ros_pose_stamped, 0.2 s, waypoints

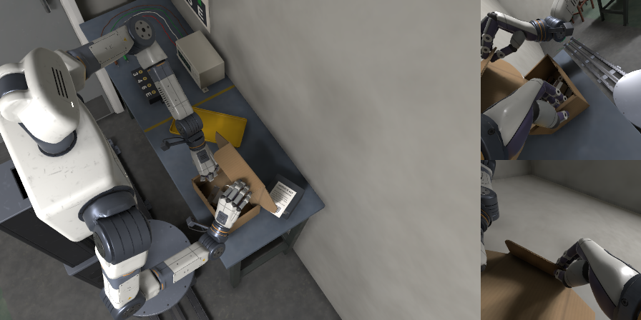R 425 -138 1018, 92 40 -2, -1 8 100, 0, tips 15 39 124, 21 51 125, 4 51 124, -12 50 122, -27 48 109. L 365 12 870, 0 0 -100, 5 100 0, 4, tips 16 -35 125, 27 -54 126, 4 -53 125, -12 -51 121, -28 -52 110. Base. Camera 149 -541 2230, 24 36 -90, 85 -53 2
right_pose: {position: {x: 0.4246, y: -0.1376, z: 1.0176}, orientation: {x: 0.371, y: 0.612, z: 0.569, w: 0.404}}
right_gripper: {position: 0.0000}
right_thumb: {thumb_x: 0.0152, thumb_y: 0.0388, thumb_z: 0.1236}
right_index: {index_x: 0.0207, index_y: 0.0513, index_z: 0.1254}
right_middle: {middle_x: 0.0044, middle_y: 0.0511, middle_z: 0.1243}
right_ring: {ring_x: -0.0121, ring_y: 0.0495, ring_z: 0.1223}
right_little: {little_x: -0.0275, little_y: 0.0485, little_z: 0.1090}
left_pose: {position: {x: 0.3647, y: 0.0119, z: 0.8701}, orientation: {x: 0.023, y: 1.000, z: -0.001, w: 0.001}}
left_gripper: {position: 0.0039}
left_thumb: {thumb_x: 0.0162, thumb_y: -0.0347, thumb_z: 0.1245}
left_index: {index_x: 0.0268, index_y: -0.0541, index_z: 0.1257}
left_middle: {middle_x: 0.0040, middle_y: -0.0532, middle_z: 0.1246}
left_ring: {ring_x: -0.0121, ring_y: -0.0511, ring_z: 0.1214}
left_little: {little_x: -0.0278, little_y: -0.0517, little_z: 0.1097}
base: {forward: 0.0000, left: 0.0000, turn_left: 0.000}

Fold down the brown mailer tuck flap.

right_pose: {position: {x: 0.4249, y: -0.1386, z: 1.0186}, orientation: {x: 0.391, y: 0.627, z: 0.555, w: 0.382}}
right_gripper: {position: 0.0003}
right_thumb: {thumb_x: 0.0152, thumb_y: 0.0372, thumb_z: 0.1236}
right_index: {index_x: 0.0207, index_y: 0.0519, index_z: 0.1255}
right_middle: {middle_x: 0.0044, middle_y: 0.0517, middle_z: 0.1243}
right_ring: {ring_x: -0.0122, ring_y: 0.0501, ring_z: 0.1223}
right_little: {little_x: -0.0273, little_y: 0.0492, little_z: 0.1089}
left_pose: {position: {x: 0.3639, y: 0.0121, z: 0.8698}, orientation: {x: 0.024, y: 1.000, z: 0.000, w: 0.000}}
left_gripper: {position: 0.0025}
left_thumb: {thumb_x: 0.0140, thumb_y: -0.0338, thumb_z: 0.1245}
left_index: {index_x: 0.0216, index_y: -0.0548, index_z: 0.1257}
left_middle: {middle_x: 0.0040, middle_y: -0.0548, middle_z: 0.1257}
left_ring: {ring_x: -0.0122, ring_y: -0.0532, ring_z: 0.1214}
left_little: {little_x: -0.0277, little_y: -0.0526, little_z: 0.1096}
base: {forward: 0.0000, left: -0.0001, turn_left: 0.000}
